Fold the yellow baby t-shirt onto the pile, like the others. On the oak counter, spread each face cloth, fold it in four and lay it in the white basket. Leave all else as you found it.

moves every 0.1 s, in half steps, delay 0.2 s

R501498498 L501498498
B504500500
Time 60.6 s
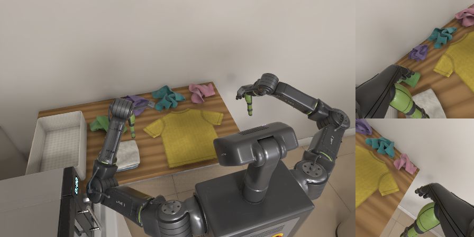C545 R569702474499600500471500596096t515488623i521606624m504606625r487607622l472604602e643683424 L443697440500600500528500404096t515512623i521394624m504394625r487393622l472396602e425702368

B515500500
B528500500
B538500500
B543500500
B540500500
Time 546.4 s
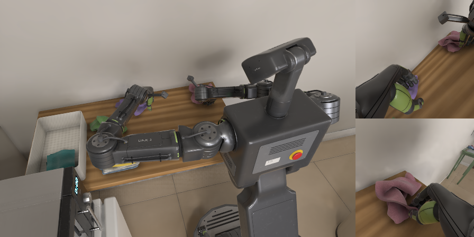C545 R524733521470588536578500563000t515537625i521554626m504552626r488547621l472552609e594690482 L460702479501598518496518402036t515479624i521427625m504427625r488427622l472425609e438655373

Rt502522492i498487495m500493496
Rt503527489i498485494m500492496
hold
hold
hold
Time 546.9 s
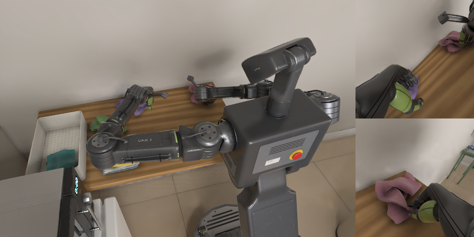C545 R524733521470588536578500563000t514538626i521552626m503550625r488547621l473548609e594690482 L460702479501598518496518402036t515479624i521427625m504427625r488427622l472425609e438655373

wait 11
R503476499
R502454501498498499500
R499446502498496499500
R500446500498496499500e495470511
R500446500498496499500e495468511
R500446500498496499500e494468510
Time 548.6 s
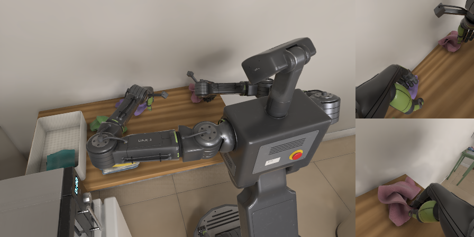C545 R523727521470589535577500564000t514538626i521552626m503549625r488547621l473548609e594687483 L460702479501598518496518402036t515479624i521427625m504427625r488427622l472425609e438655373

R499448497498496499500
R499448497499496497500
R498448499498494496500
R497448498498490496500e496460510
R498448496500490496500e497446512
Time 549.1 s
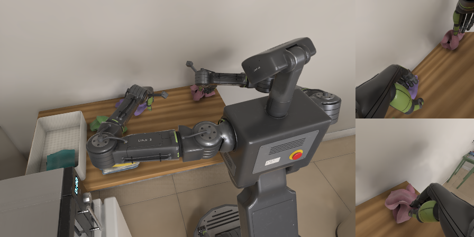C545 R523712521471590533574500567000t514538626i521552626m503549625r488547621l473548609e594679486 L460702479501598518496518402036t515479624i521427625m504427625r488427622l472425609e438655373

R499446494500492496500e496446510
R499446494498492496500e498442508
R499448494498490496500e499442506
R496448495499490497500e498442503
R496448495498492496500e496440500
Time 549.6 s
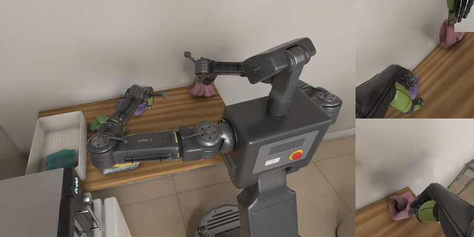C545 R521698520472591529568498574000t514538626i521552626m503549625r488547621l473548609e593666489 L460702479501598518496518402036t515479624i521427625m504427625r488427622l472425609e438655373

R497448493499492494500e495444497
R495446492500490496500e496446495
R495450490498490496500e495444492
R495448490498490496500e495442490
R495448492500490496500e494444487
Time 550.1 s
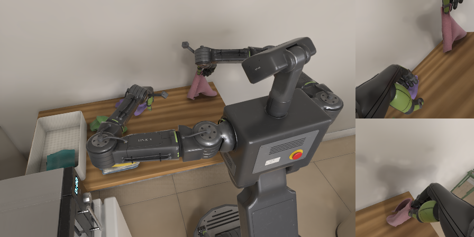C545 R519684518473593526561496579000t514538626i521552626m503549625r488547621l473548609e593650489 L460702479501598518496518402036t515479624i521427625m504427625r488427622l472425609e438655373

R494450491500490496500e493446484
R494450487500490496500e494446482
R492450486503490495500e491450480
R492452486503488495500e492452479
R490452482503488495500e489460479
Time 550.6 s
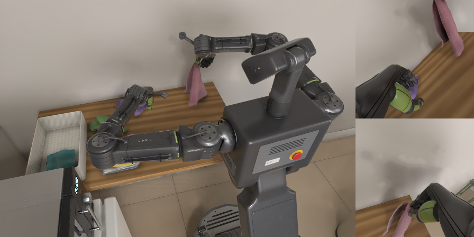C545 R517672516475594523553494584000t514538626i521552626m503549625r488547621l473548609e592634486 L460702479501598518496518402036t515479624i521427625m504427625r488427622l472425609e438655373

R489452479503488495500
R489452477501488494500
R490454478501488494500e487466476
R489456479503490495500e489460472
R495472485502494497500e493476481
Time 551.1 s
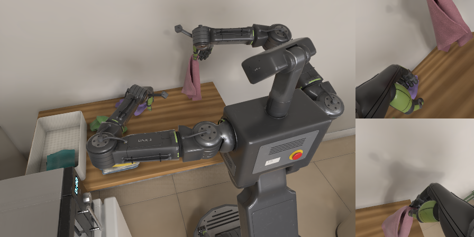C545 R513658511478595522542489590000t514538626i521552626m503549625r488547621l473548609e590624481 L460702479501598518496518402036t515479624i521427625m504427625r488427622l472425609e438655373

R501488494
hold
hold
hold
hold
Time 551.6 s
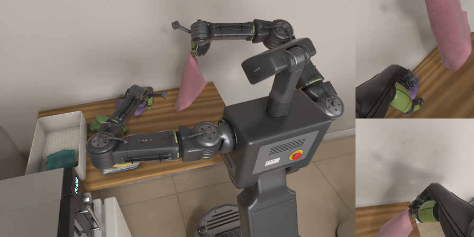C545 R511652508480595523537486592000t514538626i521552626m503549625r488547621l473548609e589618477 L460702479501598518496518402036t515479624i521427625m504427625r488427622l472425609e438655373

hold
hold
hold
hold
hold
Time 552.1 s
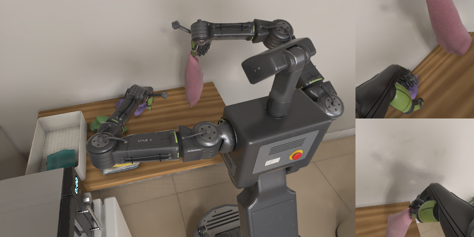C545 R511652508479595523537486592000t514538626i521552626m503549625r488547621l473548609e589618477 L460702479501598518496518402036t515479624i521427625m504427625r488427622l472425609e438655373

hold
hold
hold
hold
hold
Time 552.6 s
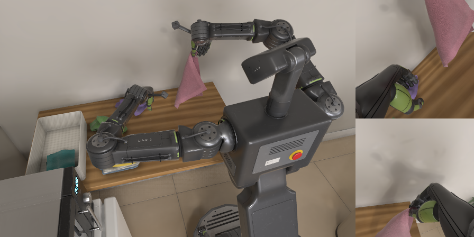C545 R511652508479595523537486592000t514538626i521552626m503549625r488547621l473548609e589618477 L460702479501598518496518402036t515479624i521427625m504427625r488427622l472425609e438655373

hold
hold
hold
hold
hold
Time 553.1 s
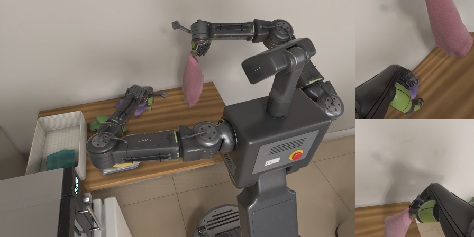C545 R511652508479595523537486592000t514538626i521552626m503549625r488547621l473548609e589618477 L460702479501598518496518402036t515479624i521427625m504427625r488427622l472425609e438655373

hold
hold
hold
hold
hold
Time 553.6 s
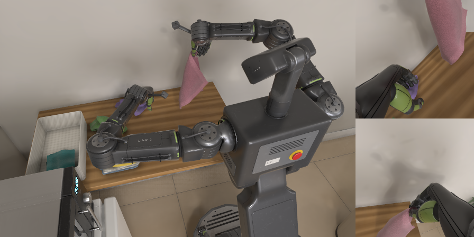C545 R511652508480595523537486592000t514538626i521552626m503549625r488547621l473548609e589618477 L460702479501598518496518402036t515479624i521427625m504427625r488427622l472425609e438655373

hold
hold
hold
hold
hold
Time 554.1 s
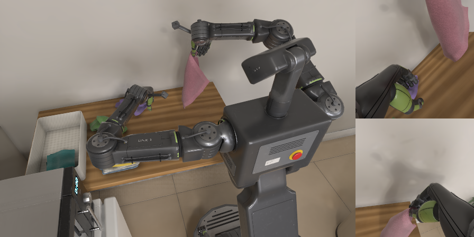C545 R511652508479595523537486592000t514538626i521552626m503549625r488547621l473548609e589618477 L460702479501598518496518402036t515479624i521427625m504427625r488427622l472425609e438655373

hold
hold
hold
hold
hold
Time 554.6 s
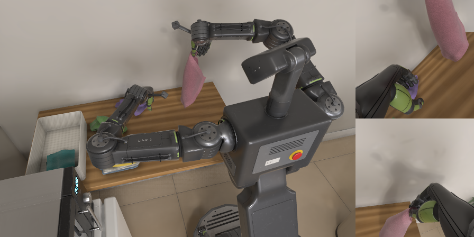C545 R511652508479595523537486592000t514538626i521552626m503549625r488547621l473548609e589618477 L460702479501598518496518402036t515479624i521427625m504427625r488427622l472425609e438655373

hold
hold
hold
hold
hold
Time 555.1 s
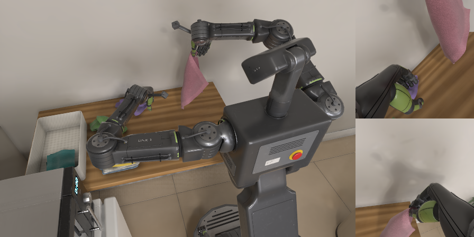C545 R511652508479595523537486592000t514538626i521552626m503549625r488547621l473548609e589618477 L460702479501598518496518402036t515479624i521427625m504427625r488427622l472425609e438655373

hold
hold
hold
hold
hold
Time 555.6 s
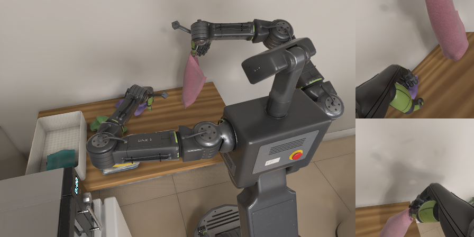C545 R511652508479595523537486592000t514538626i521552626m503549625r488547621l473548609e589618477 L460702479501598518496518402036t515479624i521427625m504427625r488427622l472425609e438655373

hold
hold
hold
hold
hold
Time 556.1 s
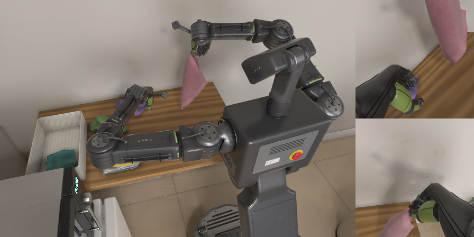C545 R511652508479595523537486592000t514538626i521552626m503549625r488547621l473548609e589618477 L460702479501598518496518402036t515479624i521427625m504427625r488427622l472425609e438655373

hold
hold
hold
hold
hold
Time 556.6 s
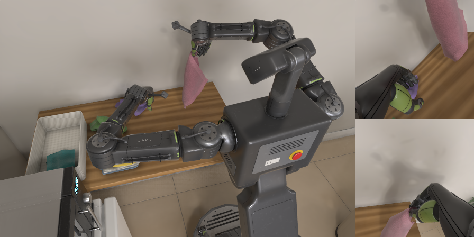C545 R511652508479595523537486592000t514538626i521552626m503549625r488547621l473548609e589618477 L460702479501598518496518402036t515479624i521427625m504427625r488427622l472425609e438655373

hold
hold
hold
hold
hold
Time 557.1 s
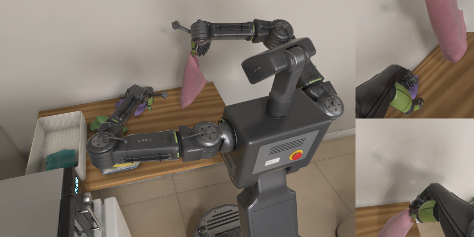C545 R511652508479595523537486592000t514538626i521552626m503549625r488547621l473548609e589618477 L460702479501598518496518402036t515479624i521427625m504427625r488427622l472425609e438655373

hold
hold
hold
hold
hold
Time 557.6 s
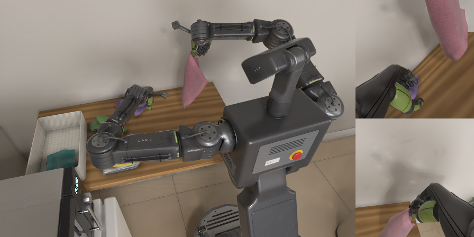C545 R511652508479595523537486592000t514538626i521552626m503549625r488547621l473548609e589618477 L460702479501598518496518402036t515479624i521427625m504427625r488427622l472425609e438655373

hold
hold
hold
hold
hold
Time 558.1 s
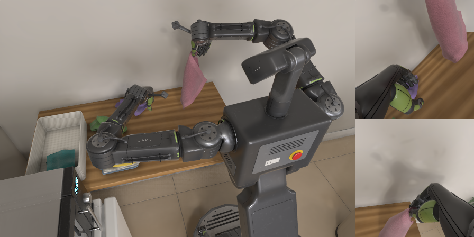C545 R511652508479595523537486592000t514538626i521552626m503549625r488547621l473548609e589618477 L460702479501598518496518402036t515479624i521427625m504427625r488427622l472425609e438655373

hold
hold
hold
hold
hold
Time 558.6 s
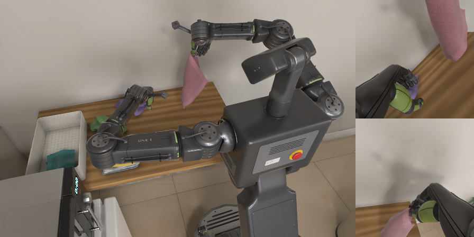C545 R511652508479595523537486592000t514538626i521552626m503549625r488547621l473548609e589618477 L460702479501598518496518402036t515479624i521427625m504427625r488427622l472425609e438655373

hold
hold
hold
hold
hold
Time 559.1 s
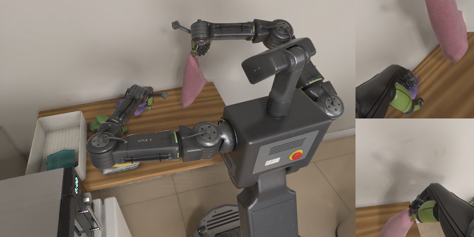C545 R511652508479595523537486592000t514538626i521552626m503549625r488547621l473548609e589618477 L460702479501598518496518402036t515479624i521427625m504427625r488427622l472425609e438655373

hold
hold
hold
hold
hold
